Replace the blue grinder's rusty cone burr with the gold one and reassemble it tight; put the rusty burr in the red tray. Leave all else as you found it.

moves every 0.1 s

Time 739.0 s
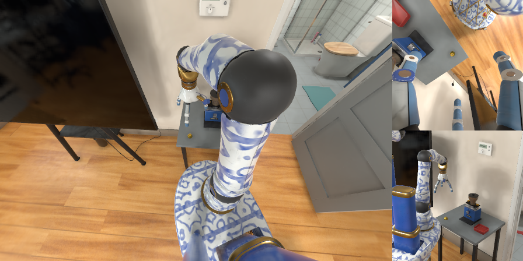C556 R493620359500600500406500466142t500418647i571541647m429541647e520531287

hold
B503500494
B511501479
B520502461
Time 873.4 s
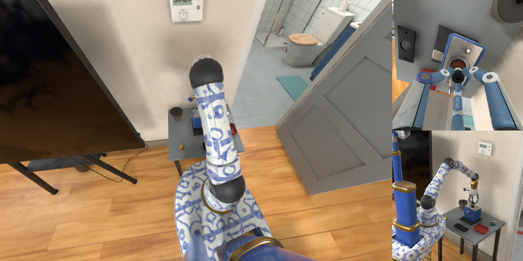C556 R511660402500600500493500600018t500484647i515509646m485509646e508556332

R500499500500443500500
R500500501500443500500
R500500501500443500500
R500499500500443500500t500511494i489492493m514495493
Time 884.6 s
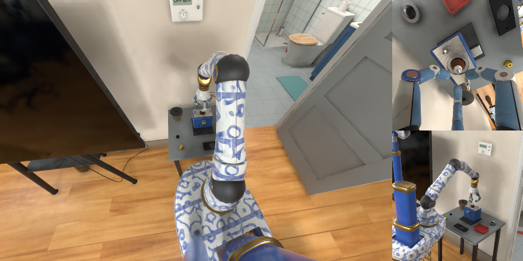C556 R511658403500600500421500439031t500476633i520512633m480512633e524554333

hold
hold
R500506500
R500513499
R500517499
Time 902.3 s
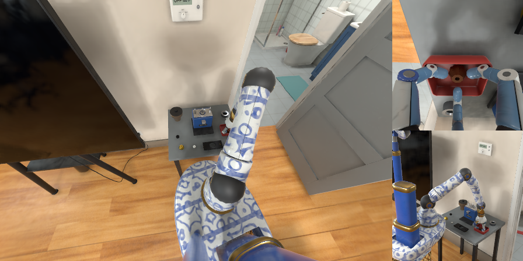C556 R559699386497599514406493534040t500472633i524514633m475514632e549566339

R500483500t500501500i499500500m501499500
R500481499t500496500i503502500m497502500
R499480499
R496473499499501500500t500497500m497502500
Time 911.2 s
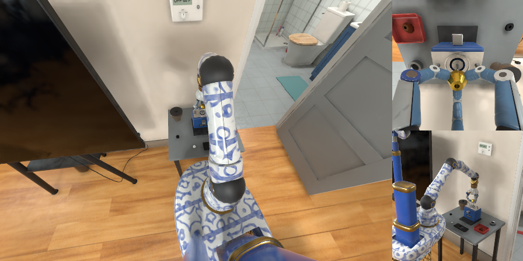C556 R511659403500600500408500538029t500477632i519511631m481511631e514555332

R500505500499500497500
R500507500499500497500
R501507500
R501508500i482485485m521490485
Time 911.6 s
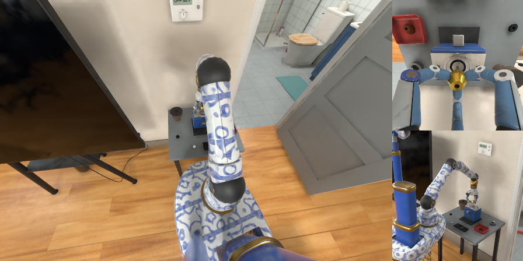C556 R511661403503600499408503538029t500477632i519511631m481511631e513556334

R500509500
R500513500
R500515500
R500515500
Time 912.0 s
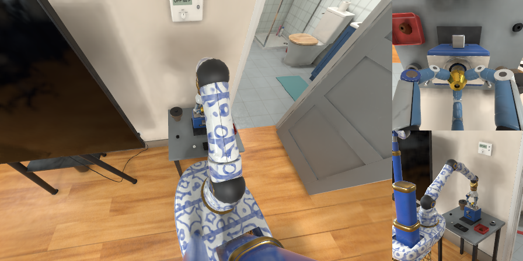C556 R511667403503600499408503538029t500476632i520511631m481511631e512559336

R500512500
R500508499
R500506499
hold
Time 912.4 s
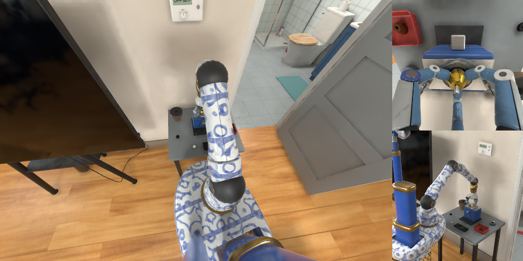C556 R511671403503600499408503538029t500476632i520511631m481511631e512561337

hold
hold
R500500500t500512493i485489490m516492490
Rt500504498i494496497m506497497
Rt500499500i500500501m500500501
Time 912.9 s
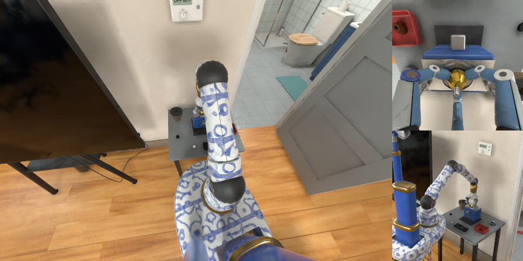C556 R511672403503600499408503538029t500476632i520511632m481511632e512561337

Rt500498500i501501500m499501500
Rt500498500i502501500m498501500
Rt500498499m498501499
Rt500497500i503502500m497502500
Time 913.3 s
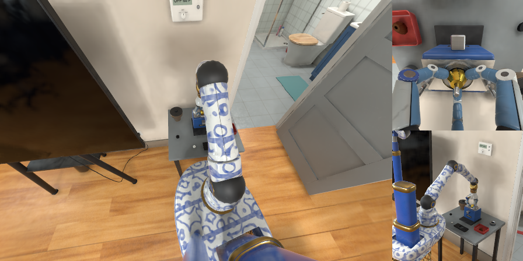C556 R511671403503600499408503538034t500473632i521512632m479512631e512561337

Rt500498500i504502500m497502500
Rt500499500m497502500
hold
Ri503502501
Rm497502501
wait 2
R500494500i503501502m497502502
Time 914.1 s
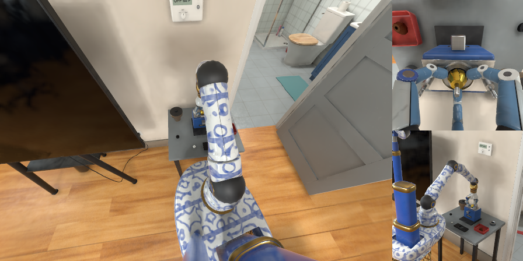C556 R511671403503600499408503538038t500472632i523513631m478513631e512561337

R500488500
R500484500i501500501m499501501
R500483501i499500500
R500482501
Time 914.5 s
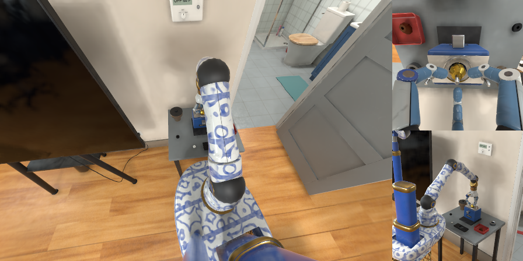C556 R511665403503600499408503538041t500471632i525514632m475515632e513558335

R500483500t500500501
R500482499499498500500
R500481497499495500500t500503500i498499500m502499500
R497480487499487500500t500505500i496498500m504497500
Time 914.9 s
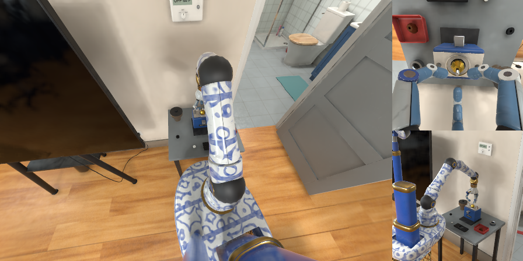C556 R511657401503600498406504533039t500473632i524513632m476514632e513555332

R493480475500479501500i496498500
R489487462500475501500t500501499i497499499m503498499
R487496454499474501500t500506497i490495495m509495495
R486507451499473501500t500499500i499499500m502499500
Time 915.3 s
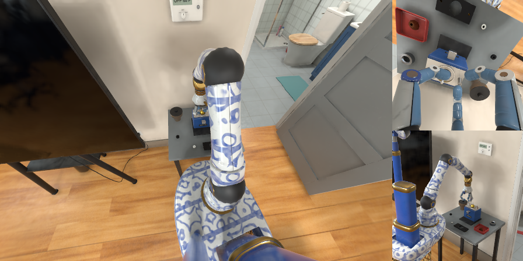C556 R507653388502600500400502502030t500477631i519511631m480511631e515545321

R487516452499473501500t500505498i492495496m508496496
R488525456499474501500t500498502i504502503m497502503e497493487
R489532461499474501500
R490538466499474500500m495503503
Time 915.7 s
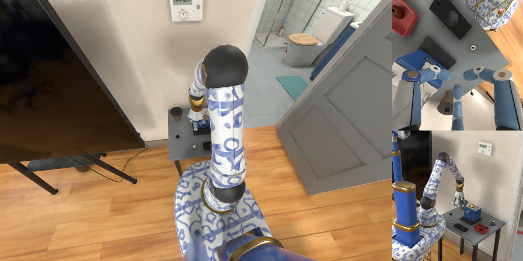C556 R501665367501600500409501459028t500477632i519511632m481511632e515541314

R492542470499474500500
R493545473499474501500
R494546476500475502500
R495544480500477501500
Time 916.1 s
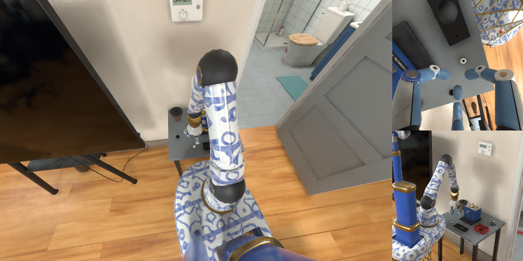C556 R498684356500600500430500429031t500476633i520512633m480512633e513547322

R495539485500479501500
R497529491500485501500
R500518496501491501500
R500508499501495500500
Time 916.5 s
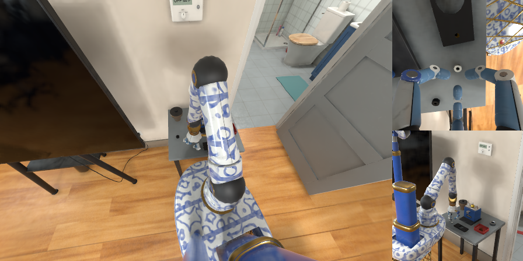C556 R497695353500600500446500416031t500476633i520512633m480512633e510554331

R500503499
hold
hold
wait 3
R500507501
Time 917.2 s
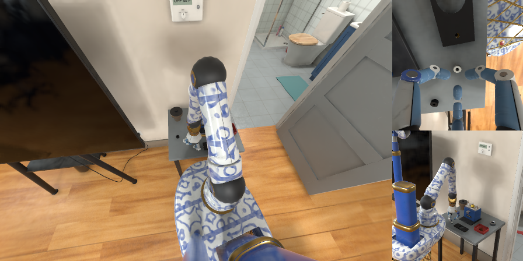C556 R497695353500600500446500416031t500476633i520512633m480512633e509555331

R500515501
R499520500
R499520500
R500516500
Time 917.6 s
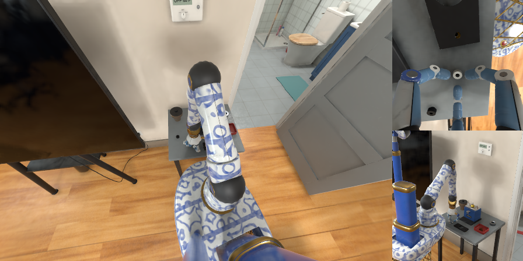C556 R497703353500600500446500416031t500476633i520512633m480512633e506561336

R501511500
hold
R500501500
Rt500506500i496498500m504498500
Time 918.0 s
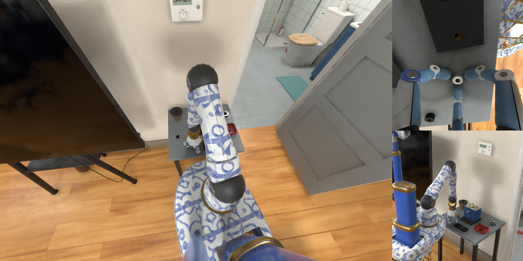C556 R497706353500600500446500416030t500477632i520511632m480512632e505563337

hold
Ri496498500m504498500
Rt500503500i496498500m504498500
Rt500503500i496498500m504498500
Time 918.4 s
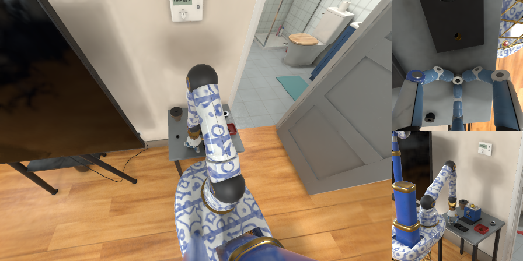C556 R497706353500600500446500416019t500483632i515509632m485509632e505563337

Ri496498500m504498500
Rt500503500i496498500m504497500
Rt500500499i499499499m501499499
Rt500502498i497498497m503498497
Rt500504497i494496495m506496495
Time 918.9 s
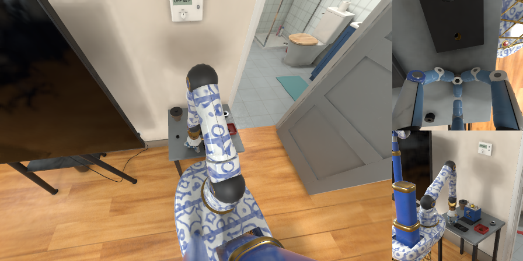C556 R497706353500600500446500416015t500484632i513508632m487508632e505563337

hold
hold
R500492500500501500500i495498497
R500482500
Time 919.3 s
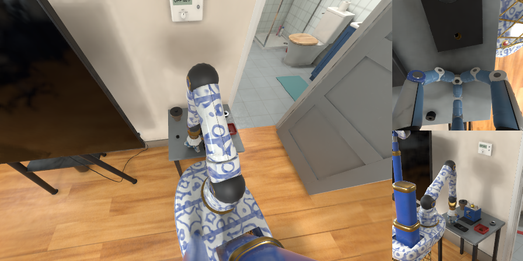C556 R497704353500600500446500416014t500485632i513507631m487507631e505562337

R501468502500503500500
R502457505500505500500
R503450511500506500500
R505448517499506500500e521471470
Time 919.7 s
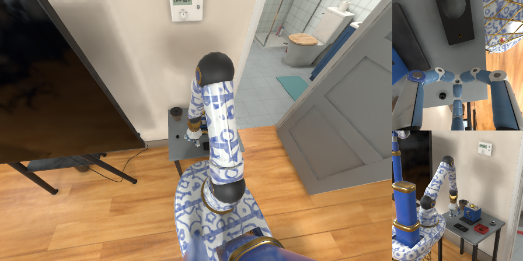C556 R498685356500600501440501420014t500485632i513507631m487507631e512550327

R506448522499506500500
R507449525499506500500
R509453530499507500500
R510457535499507500500
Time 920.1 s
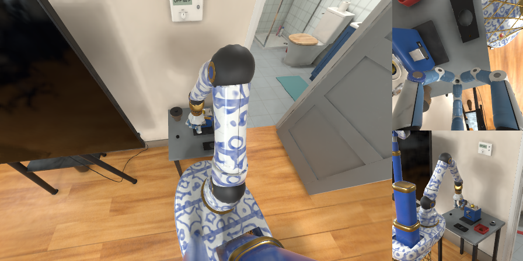C556 R501665368500600500433500426014t500485632i513507631m487507631e519542316

R511462541500507500500
R513468545500506500500
R515479550500506500500
R516490553500507500500
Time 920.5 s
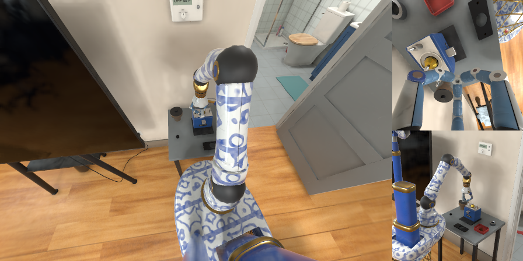C556 R507653387500600500426500432014t500485632i513507631m487507631e522543319

R515502550500507500500
R513510543500507500500
R508515528501505500500
R503516513501503500500
